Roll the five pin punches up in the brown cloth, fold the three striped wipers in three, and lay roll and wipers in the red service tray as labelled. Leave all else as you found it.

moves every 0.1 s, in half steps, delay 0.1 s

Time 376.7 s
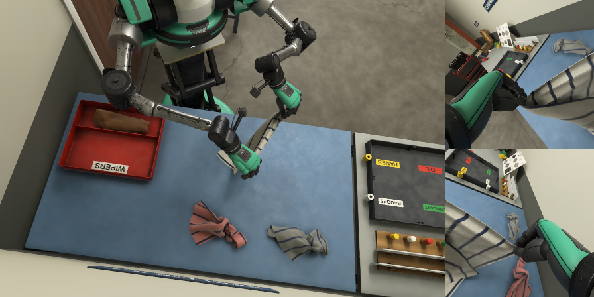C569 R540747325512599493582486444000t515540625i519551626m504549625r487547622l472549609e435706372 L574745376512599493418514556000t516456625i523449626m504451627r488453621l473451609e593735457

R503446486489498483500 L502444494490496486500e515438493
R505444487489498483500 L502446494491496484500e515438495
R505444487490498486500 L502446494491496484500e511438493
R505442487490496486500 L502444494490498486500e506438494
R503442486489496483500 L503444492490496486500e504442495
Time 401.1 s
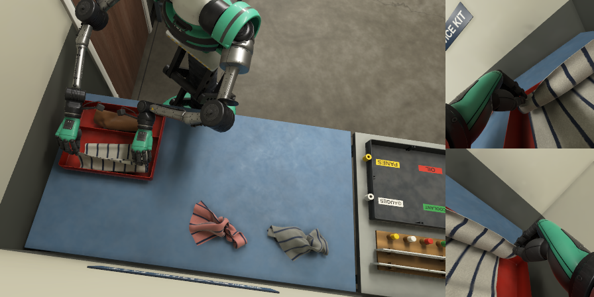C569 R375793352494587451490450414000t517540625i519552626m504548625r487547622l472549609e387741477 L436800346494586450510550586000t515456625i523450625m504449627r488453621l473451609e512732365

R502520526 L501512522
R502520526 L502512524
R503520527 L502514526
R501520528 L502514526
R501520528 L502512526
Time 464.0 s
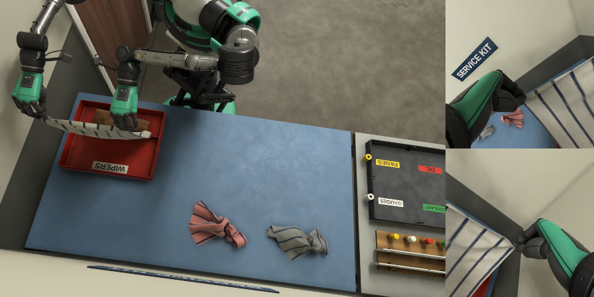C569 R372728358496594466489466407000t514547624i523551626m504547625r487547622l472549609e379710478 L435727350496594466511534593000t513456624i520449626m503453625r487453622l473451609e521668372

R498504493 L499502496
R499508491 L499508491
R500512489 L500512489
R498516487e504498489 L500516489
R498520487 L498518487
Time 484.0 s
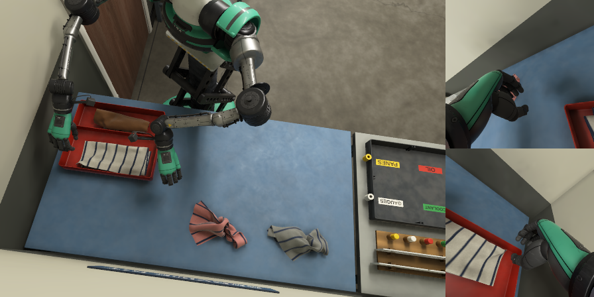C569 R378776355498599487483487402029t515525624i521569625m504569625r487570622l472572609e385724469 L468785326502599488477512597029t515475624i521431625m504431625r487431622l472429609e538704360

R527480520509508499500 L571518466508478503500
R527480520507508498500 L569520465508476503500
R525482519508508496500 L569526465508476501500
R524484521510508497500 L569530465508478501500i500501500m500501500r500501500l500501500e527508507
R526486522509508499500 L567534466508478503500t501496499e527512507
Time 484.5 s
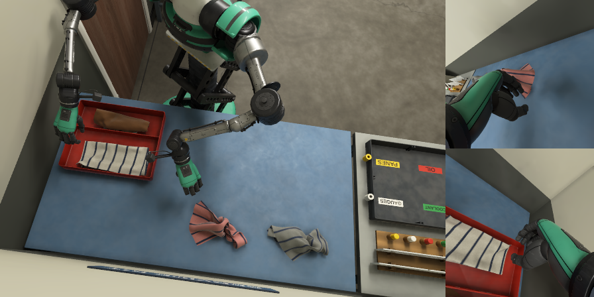C569 R385771361499600495475495403029t515525624i521569625m504569625r487570622l472572609e383720472 L489792316502600496456504590028t515474624i521432625m504432625r487432622l472430609e551708362

R525488519507506498500e494484504 L562534467506480502500t500499500e525520507
R520496515507504498500 L549532475506484502500
R512492508 L529518483504490501500
R507500505503502499500 L513510494
R501500503
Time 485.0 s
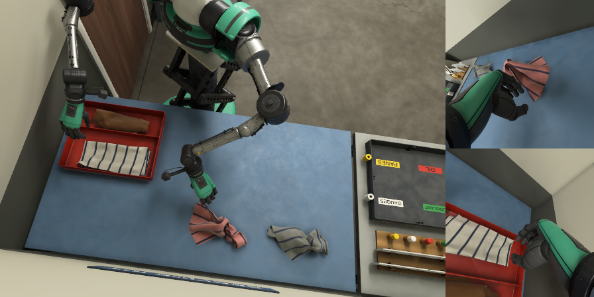C569 R390769365500600500471500404029t515525624i521569625m504569625r487570622l472572609e382718472 L499798311500600501445499584026t515473624i521433625m504433625r487432622l472430609e555711363

hold
hold
L498504499500496500500
L498510499500492500500t500501500m500499500
L498520499500488500500
L499526497500484500500i500499500r500499500l500499500
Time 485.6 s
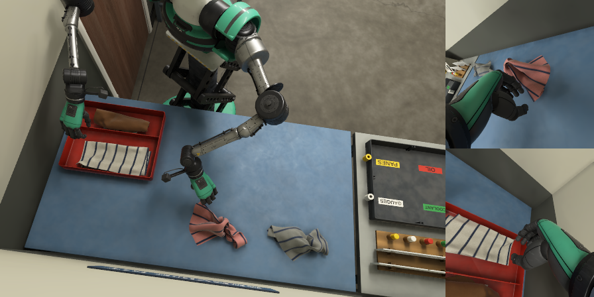C569 R390769365500600500471500404029t515525624i521569625m504569625r487570622l472572609e382718472 L499799311500600501443500582026t515474624i521433625m504433625r487432622l472430609e554711363

L499532497500482500500
L499532497497480501500
L498534499497480501500
L499534497500484500500
L501532498500490500500
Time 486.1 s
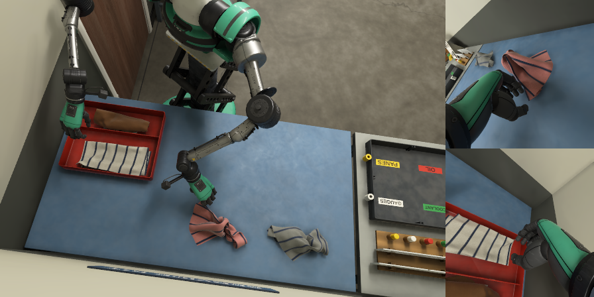C569 R390769365500600500471500404029t515525624i521569625m504569625r487570622l472572609e382718472 L499808310500600500429500571028t515474624i521432625m504432625r487431622l472429609e546716361

L499530497
L499522497
L500514500
L500506500
hold
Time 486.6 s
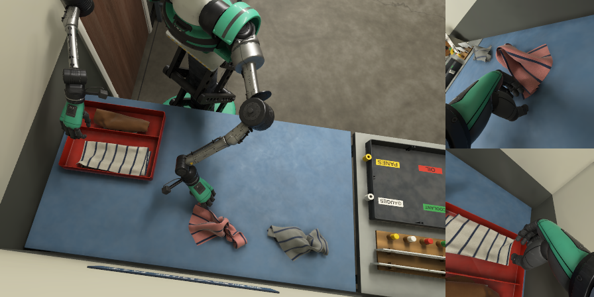C569 R390769365500600500471500404029t515525624i521569625m504569625r487570622l472572609e382718472 L499814310500600500427500569028t515474624i521432625m504432625r487431622l472429609e543718360

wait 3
L502500501
L502504501
L502508501503500499500
L502508501
L499506502
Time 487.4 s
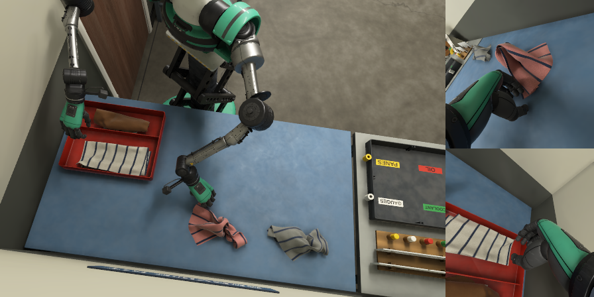C569 R390769365500600500471500404029t515525624i521569625m504569625r487570622l472572609e382718472 L499815310500600500427500569028t515474624i521432625m504432625r487431622l472429609e543719360

Li500499501
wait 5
Li501499500
hold
hold
Lt500498500i500500501r500505500l500505500
L499504502t501492498i500503499m500502499r500506500l500506500
Lt501485496i499507498m500504499
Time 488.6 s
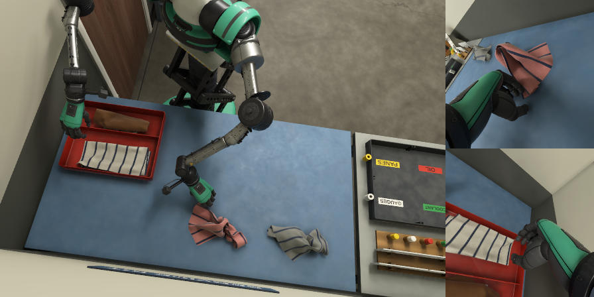C569 R390769365500600500471500404029t515525624i521569625m504569625r487570622l472572609e382718472 L499815310500600500427500569026t515473624i521432625m504432625r487434622l472432609e542719360

L499506502t501484496i499509498m500505499
Lt499505502i500498501m500500501r500498500l501498500
Lt499507503i500496502m500499501r500501500l500501500
L499504504t500498500i500500501m500502500r500503500l500503500
Lt502483494i500507498m500506498
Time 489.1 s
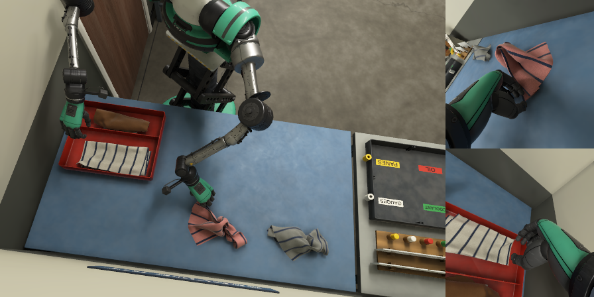C569 R389769365500600500471500404029t515525624i521569625m504569625r487570622l472572609e382718472 L499815310500600500427500569015t515467624i521438624m504435625r487437622l472435609e542719360

L499504502t503475489i500512496m500509497r500503500l500503500
L497504503t502481491i500511496r500502500l500502500
Lt499514505i500497502m500499502r500499500l500499500
Lt500507504i500499501m500497502r500502500l500502500
L499504502t499512505i500495502m500498502r500501500l500501500
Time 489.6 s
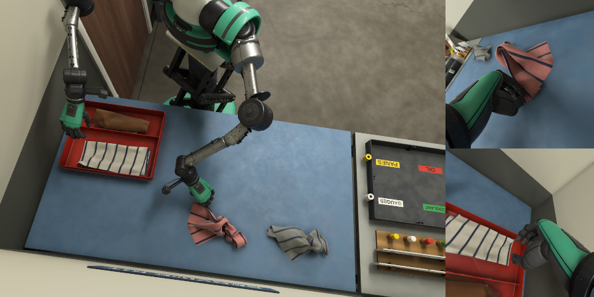C569 R390769365500600500471500404029t515525624i521569625m504569625r487570622l472572609e382718472 L498816310500600500427500569002t516459622i521442624m504441624r487440622l472438609e542719360

L499506502t499505502i500496502m500499501r500502500l500502500
Lt500496499i500501500m500502500r500503500l501502500
L499506502t501487496i500505499m500504499l501503500
Lt503479490i500510496m500506497
L497504501t503480490i499510496m500506497r500501500
L497504503t503482491i499511496m501505498r500501500l500501500
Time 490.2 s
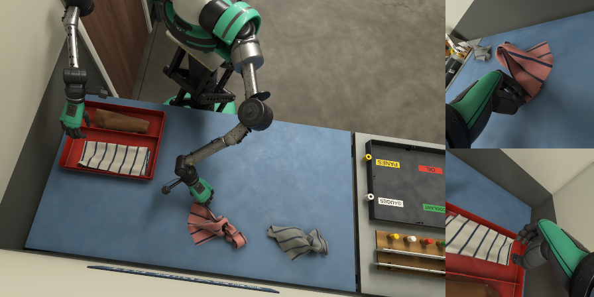C569 R390769365500600500471500404029t515525624i521569625m504569625r487570622l472572609e382718472 L498816310500600500427500569000t515452620i521444623m504445623r487444622l473442609e542719360

L500500500500500500500t503484492r500501500
Lr500501500l500501500
Lt503484491i499513495m500504498r500502500l500501500
Ll500501500
hold
Lt500512505i501496502m500496503r500501500
Lt500507505i501501502m500501503r500506500l500504500
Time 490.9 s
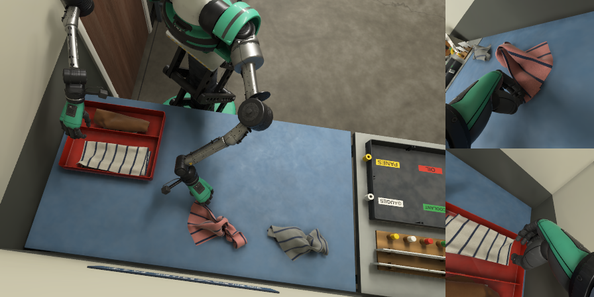C569 R389769365500600500471500404029t515525624i521569625m504569625r487570622l472572609e382718472 L498816310500600500427500569000t515452621i520443624m504446624r487447622l473444609e542719360

Lm500502502
Lt501498501i500504500m500505500l500505500
Lt501496500i500506500m500506499l500504500
Lt500496500m500506500
L501504503i500506499
